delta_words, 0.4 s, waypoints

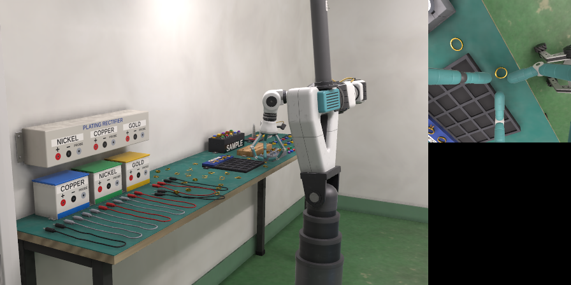R 227 529 2166, -7 100 5, 1 5 -100, 26, tips 0 -20 167, 17 10 167, -17 9 167. Base. Camera 542, 0 19 98, 100 0 0

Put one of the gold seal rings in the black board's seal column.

R right 1 down 7 near 1 open 2t500499500i501500500m499500500 B500500500
